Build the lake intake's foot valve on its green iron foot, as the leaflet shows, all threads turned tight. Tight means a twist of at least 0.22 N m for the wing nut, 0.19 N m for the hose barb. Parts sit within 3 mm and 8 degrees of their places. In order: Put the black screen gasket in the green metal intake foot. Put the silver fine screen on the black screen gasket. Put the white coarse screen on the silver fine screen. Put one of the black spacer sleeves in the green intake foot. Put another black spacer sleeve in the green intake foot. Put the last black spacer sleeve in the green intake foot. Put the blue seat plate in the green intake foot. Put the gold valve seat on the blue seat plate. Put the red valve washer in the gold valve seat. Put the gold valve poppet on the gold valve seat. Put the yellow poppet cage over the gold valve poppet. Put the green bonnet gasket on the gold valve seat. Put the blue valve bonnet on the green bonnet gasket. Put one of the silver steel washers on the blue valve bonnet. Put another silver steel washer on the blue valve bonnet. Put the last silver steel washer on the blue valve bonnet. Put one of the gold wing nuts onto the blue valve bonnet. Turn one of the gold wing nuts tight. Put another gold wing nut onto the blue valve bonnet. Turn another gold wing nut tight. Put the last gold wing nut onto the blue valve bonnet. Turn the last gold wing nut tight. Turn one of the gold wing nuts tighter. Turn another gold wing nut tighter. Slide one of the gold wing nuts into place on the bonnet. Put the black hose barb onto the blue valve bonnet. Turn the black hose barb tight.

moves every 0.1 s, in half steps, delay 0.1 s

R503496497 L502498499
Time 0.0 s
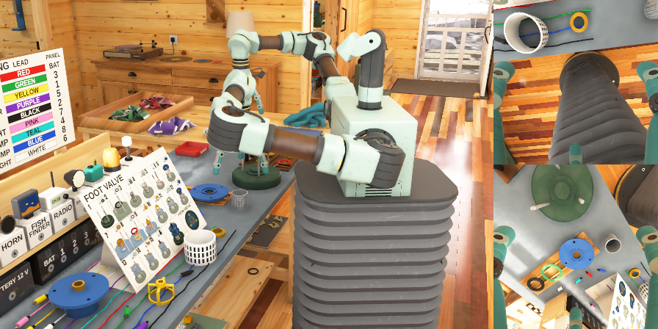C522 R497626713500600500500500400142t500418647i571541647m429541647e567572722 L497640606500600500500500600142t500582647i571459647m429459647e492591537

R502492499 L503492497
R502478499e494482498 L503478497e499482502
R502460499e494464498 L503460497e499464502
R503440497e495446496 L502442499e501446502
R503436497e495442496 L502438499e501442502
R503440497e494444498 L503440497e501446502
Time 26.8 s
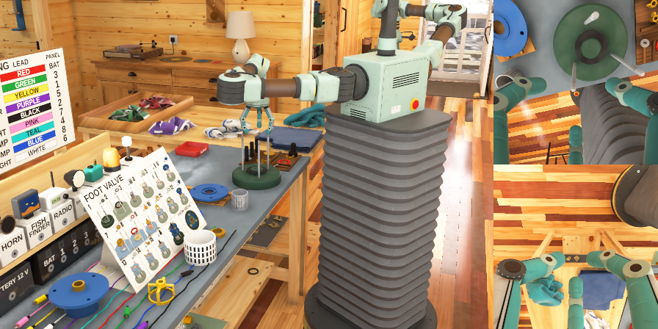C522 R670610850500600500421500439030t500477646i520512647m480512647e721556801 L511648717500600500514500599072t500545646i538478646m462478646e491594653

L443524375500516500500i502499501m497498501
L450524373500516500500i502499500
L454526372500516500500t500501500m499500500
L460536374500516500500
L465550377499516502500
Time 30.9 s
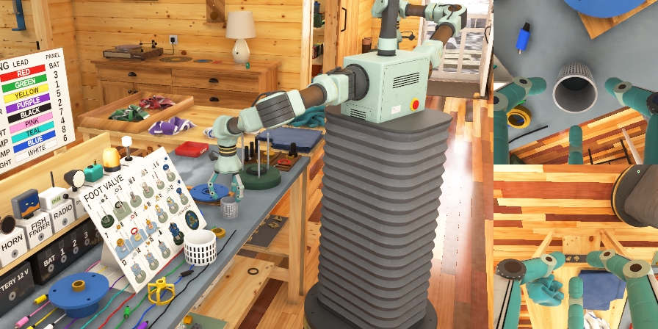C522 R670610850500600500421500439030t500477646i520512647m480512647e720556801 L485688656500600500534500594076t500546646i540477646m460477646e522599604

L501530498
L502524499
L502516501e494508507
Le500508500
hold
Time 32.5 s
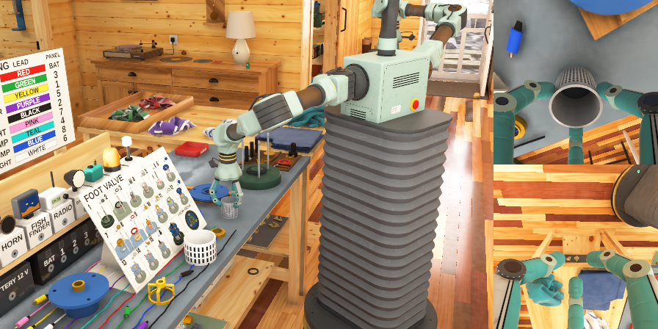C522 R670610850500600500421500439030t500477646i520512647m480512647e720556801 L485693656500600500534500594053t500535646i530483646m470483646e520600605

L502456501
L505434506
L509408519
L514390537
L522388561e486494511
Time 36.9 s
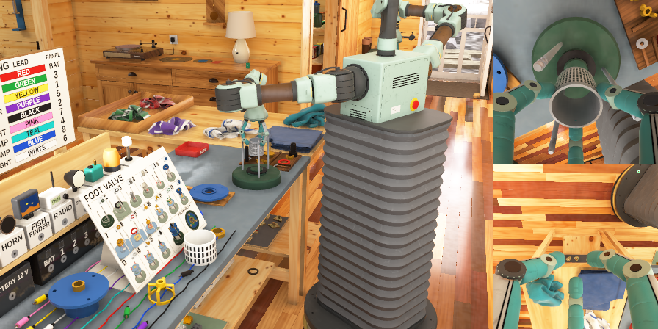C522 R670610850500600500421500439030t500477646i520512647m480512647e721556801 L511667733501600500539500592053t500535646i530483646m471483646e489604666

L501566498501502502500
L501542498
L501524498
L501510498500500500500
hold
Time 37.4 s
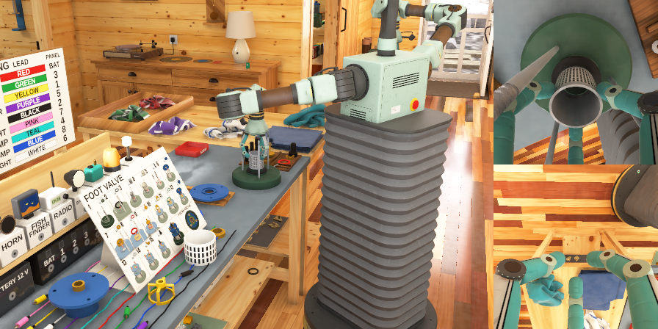C522 R670610850500600500421500439030t500477646i520512647m480512647e721556801 L511679733499600500540500592053t500535646i530483646m471483646e489611667

hold
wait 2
L501502498
L501504498
L501508498
L502508499
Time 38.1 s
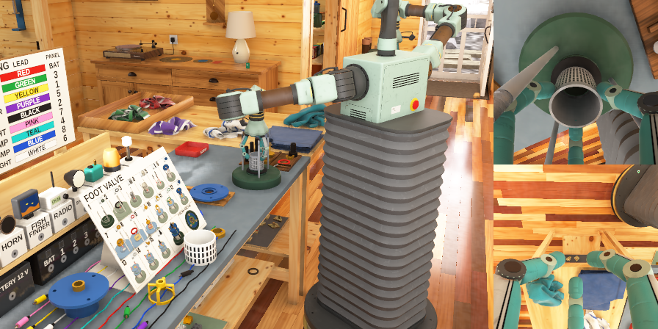C522 R670610850500600500421500439030t500477646i520512647m480512647e721556801 L511680733500600500540500592053t500535646i530483646m471483646e490612667

L502510499
L501508498
hold
hold
hold
Lt500495499i493503499m506503499
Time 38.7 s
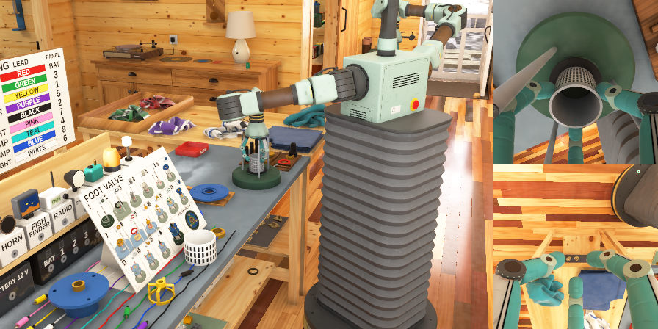C522 R670610850500600500421500439030t500477646i520512647m480512647e721556801 L512682733500600500540500592053t500535646i530483646m471483646e490613667

L501496498t500499500i499500500m501500500
L501482498t500502500i501499500m499499500
L501462498t500503500i502499500m498499500
L501426498t500504500i503499500m497499500
L499398496t500508500i507496500m493496500
L496378486500498500500t500515500i514492500m486492500
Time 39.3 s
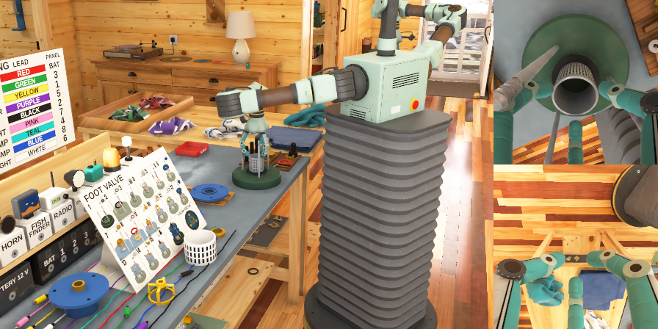C522 R670610850500600500421500439030t500477646i520512647m480512647e721556801 L511672733500600500540500592062t500540646i534480646m467481646e489608666

L492376471500494500500t500522500i520489500m480488500
L483398439500488500500t500518500i517490500m483490500
L473428407500482500500
L465466384498476499500t500504500m495497500
L462492372501474498500
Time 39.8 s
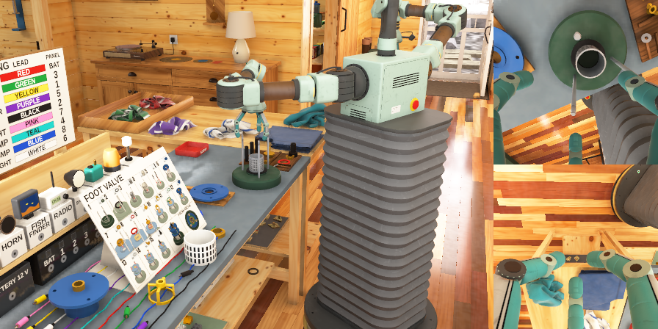C522 R670610850500600500421500439030t500477646i520512647m480512647e721556801 L508653722499600500533500595107t500562646i554469647m447469647e490599657

L459510369500474500500
L459518369500474500500
L461522370498474499500
L461522370498474499500
L461522370500474500500
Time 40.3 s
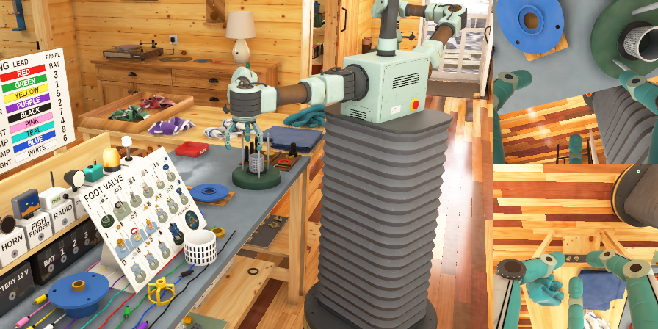C522 R670610850500600500421500439030t500477646i520512647m480512647e721556801 L499656695500600500514500599110t500563647i555468647m446468647e501598627

L461522370500474500500
L461522368500474500500e585488410
L461522370500474500500e581494424
L461522370499474502500e577496435
L461522370499474502500e573496444
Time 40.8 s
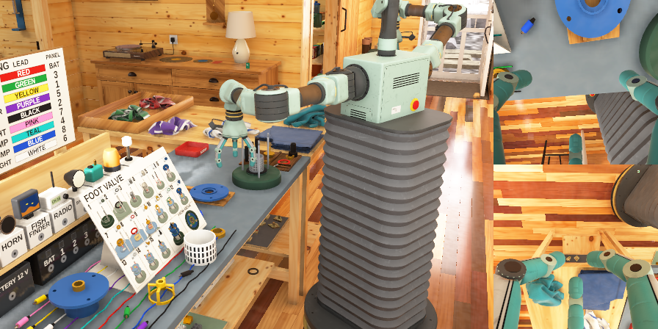C522 R670610850500600500421500439030t500477646i520512647m480512647e720556801 L490662665500600501492499600110t500563647i555468647m446468647e523595603

L461522370499474502500e565494455
L461522370500474500500e559496461
L461522370498474499500e548498470
L461522370498474499500e540500476
L461522370499474502500e532500482
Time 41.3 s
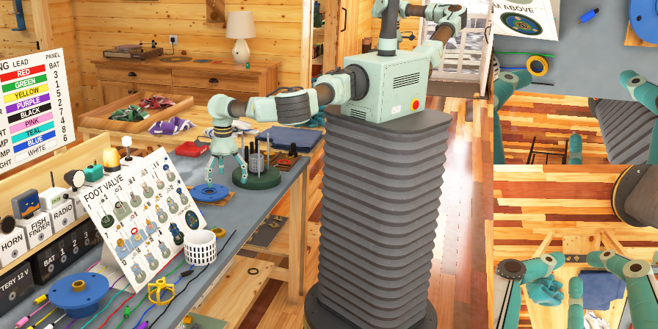C522 R670610850500600500421500439030t500477646i520512647m480512647e720556801 L482666640501600500475500597110t500563647i555468647m446468647e534594595

L461522370499474502500e525504486
L461522370499474502500e515506492
L461520370499474502500e503514497
L461522370499472502500
L462526372500474500500
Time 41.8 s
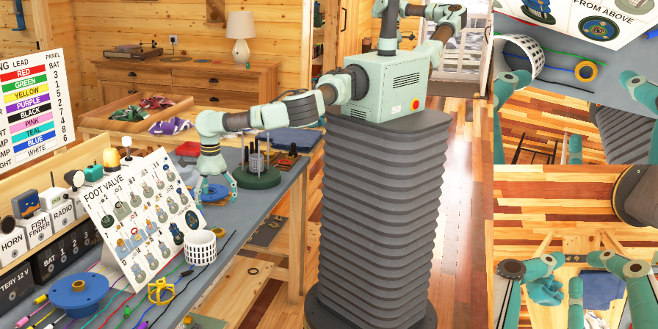C522 R670610850500600500421500439030t500477646i520512647m480512647e720556801 L473671612500600501457500590110t500563647i555468647m446468647e539595593

L464534379498476499500
L467542392498478501500
L474546417498484501500
L483546443498488501500e474534517
L492536469
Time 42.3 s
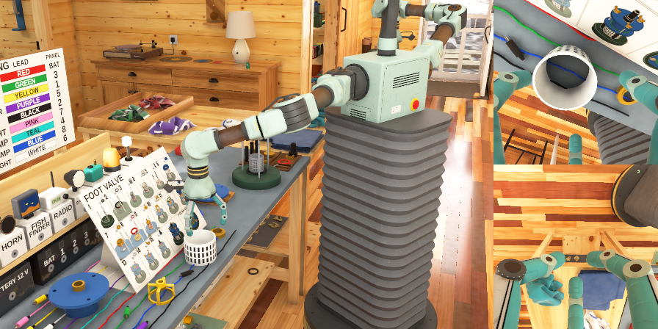C522 R670610850500600500421500439030t500477646i520512647m480512647e720556801 L466680589501600501443500582110t500563647i555468647m446468647e533600596

L498524485
L502512494
hold
hold
hold
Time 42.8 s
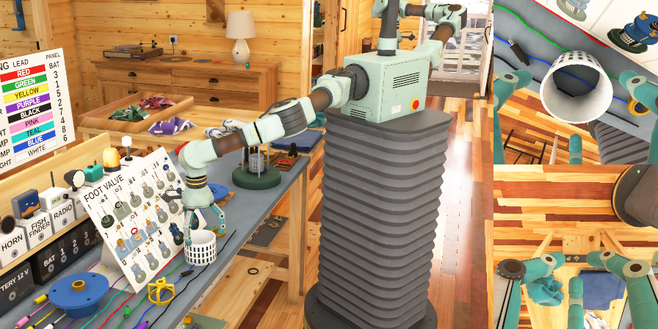C522 R670610850500600500421500439030t500477646i520512647m480512647e720556801 L465685586500600500441500581110t500563647i555468647m446468647e531604597

hold
hold
L502496501
L504496501
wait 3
L502508501
L502518501
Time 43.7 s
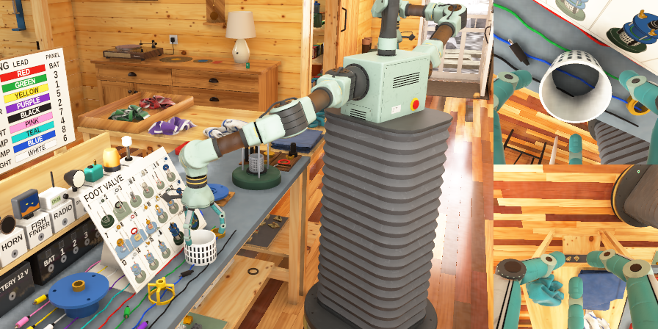C522 R670610850500600500421500439030t500477646i520512647m480512647e720556801 L465685587500600500441500581110t500563647i555468647m446468647e531603597

L502528501
L502530499
L502524499
L502516499
L502508501
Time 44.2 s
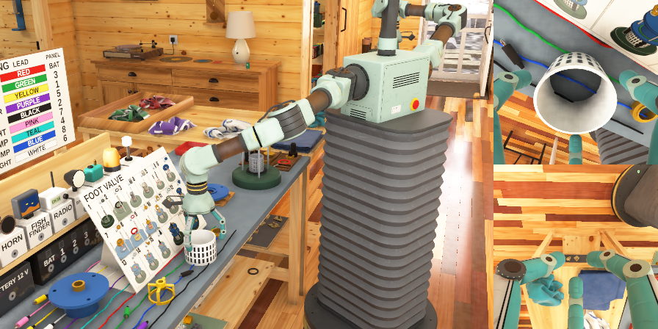C522 R670610850500600500421500439030t500477646i520512647m480512647e720556801 L465691587500600500441500581110t500563647i555468647m446468647e530606598

hold
hold
hold
Lt500492500i496502500m503502500
Lt500491500i489506500m510506500
Lt500493500m510506500
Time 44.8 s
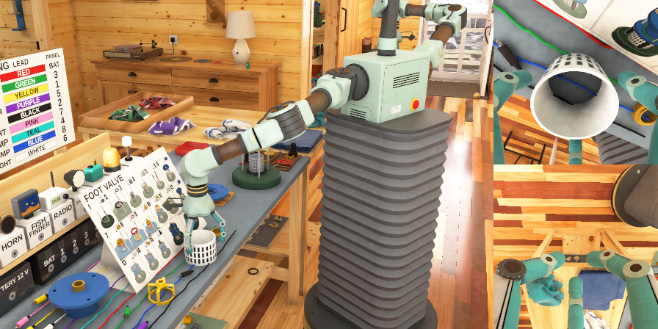C522 R670610850500600500421500439030t500477646i520512647m480512647e720556801 L465692587500600500441500581105t500559647i553469647m447469647e530607598

Lt500495500i496503500m504503500
Lt500499500
Lt500501500i495503500m505503500
Lt500497500i488507499m512507499
Lt500493500i484509498m516509498
L502496499
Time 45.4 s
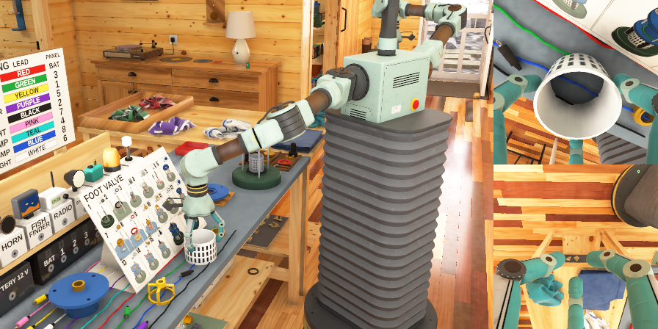C522 R670610850500600500421500439030t500477646i520512647m480512647e720556801 L466692587500600500441500581089t500555647i545476646m455476647e530607598

L502486499i486506499m513506499
L502476501
L505460510
L512446524e522476483
L522434554
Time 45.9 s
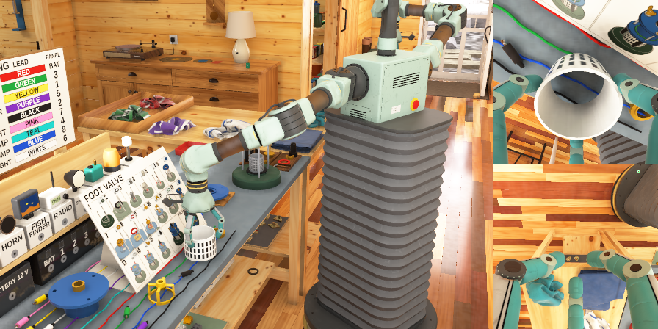C522 R670610850500600500421500439030t500477646i520512647m480512647e720556801 L466686588500600500441500581088t500555647i544476647m455476647e532604597

L528428581
L536432606
L540438620e527472485
L543446625
L542450627
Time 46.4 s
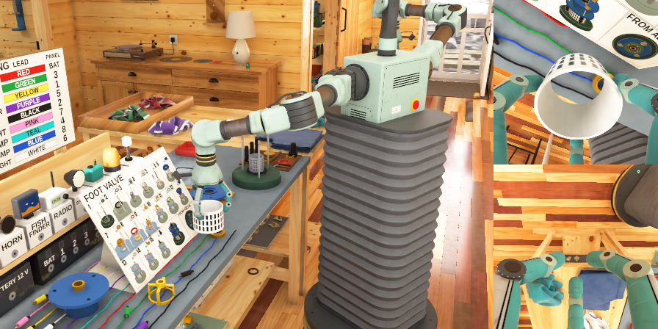C522 R670610850500600500421500439030t500477646i520512647m480512647e720556801 L473673610500600499441500581088t500555647i544476647m455476647e539597593

L543452625
L543452625502498501500e488492507
L542452627e478498512
L544452627e470500516
L542452627e455500526
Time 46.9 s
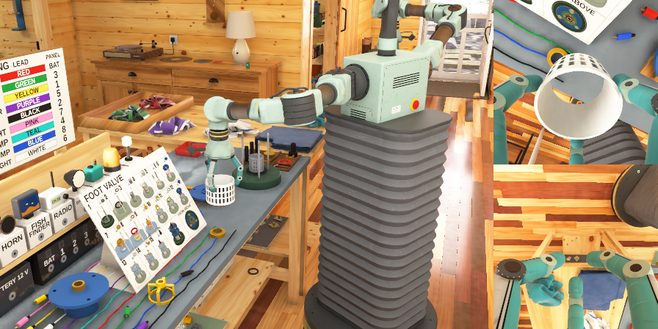C522 R670610850500600500421500439030t500477646i520512647m480512647e720556801 L481663637499600500441500580088t500555647i544476647m455476647e536595594

L543452625e446498534
L543452625e438502540
L543454625e429506550
L542452627e422508559
L542452627
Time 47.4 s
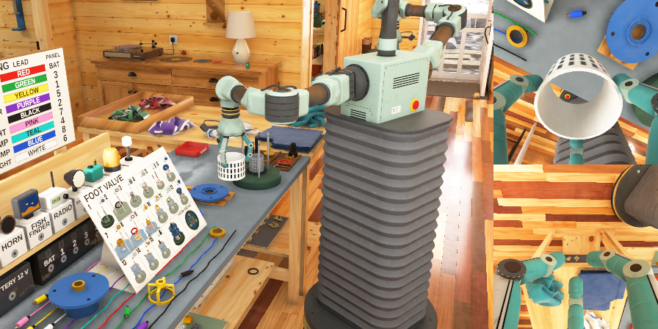C522 R670610850500600500421500439030t500477646i520512647m480512647e720556801 L490653665499600500441500580088t500555647i544476647m455476647e523595603

L543452625
L543452625i487507499
L543452625
L543452625
L542452627
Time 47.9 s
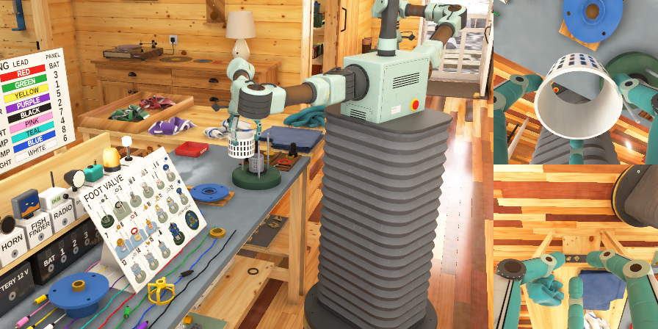C522 R670610850500600500421500439030t500477646i520512647m480512647e720556801 L499644692499600500441500580088t500555647i545476647m455476647e504596623

Re499500502 L542454627e426490641
L542454627
L543458625500498500500
L543478623
L541504616
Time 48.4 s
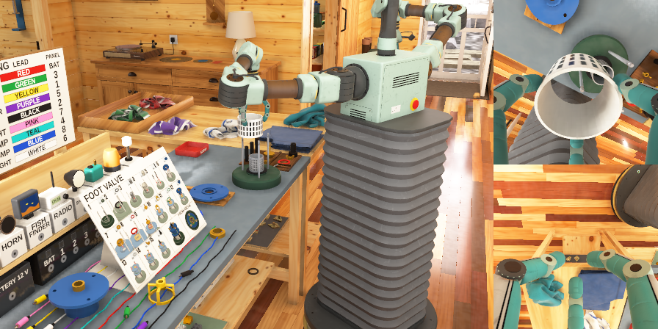C522 R670610850500600500421500439030t500477646i520512647m480512647e721556801 L506636717499600500440500580088t500555647i545476647m455476647e492594647

L531548592
L521586564
L509616532
L505630510
L502632499
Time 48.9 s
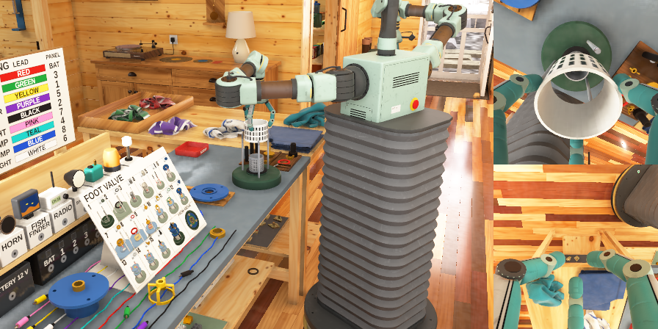C522 R670610850500600500421500439030t500477646i520512647m480512647e721556801 L512650733500600499440500580088t500555647i545476647m455476647e488600668

L501626496
L501608496
L501584498
L501556498
L501534498
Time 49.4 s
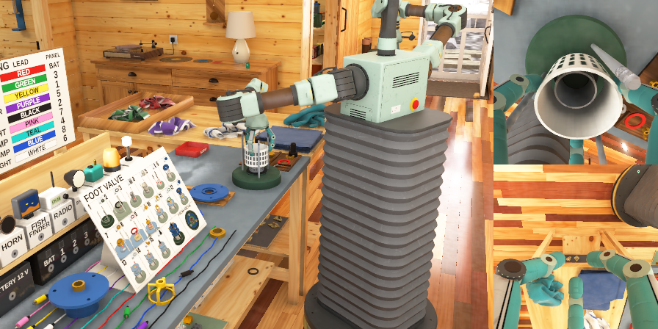C522 R670610850500600500421500439030t500477646i520512647m480512647e721556801 L512674733500600500440500580088t500555647i545476647m455476647e490613667

hold
hold
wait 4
L499498496
hold
hold
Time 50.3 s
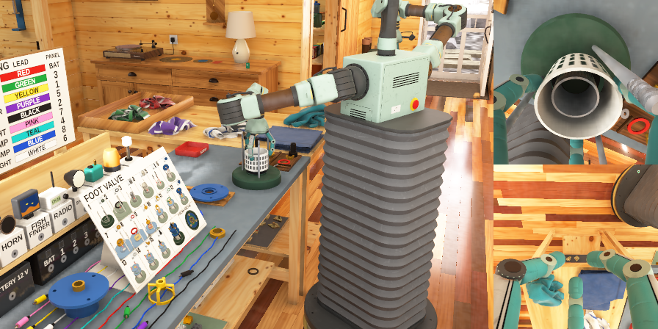C522 R670610850500600500421500439030t500477646i520512647m480512647e721556801 L512678733500600500440500580088t500555647i545476647m455476647e490615666

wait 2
L499500496
L500502494
L500506494
L501508496
L501510496
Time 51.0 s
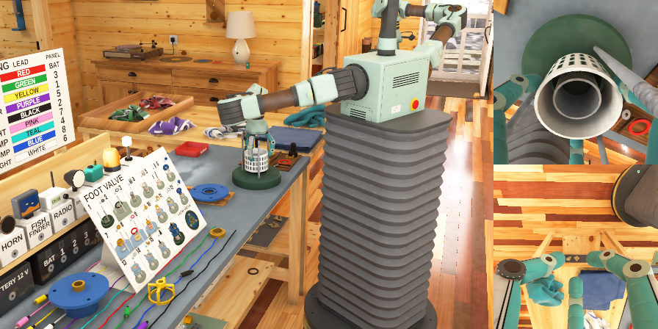C522 R670610850500600500421500439030t500477646i520512647m480512647e721556801 L511679733500600500440500580088t500555647i545476647m455476647e490616666

L501510498
L501512498
L501510498
L501510498
L501508498
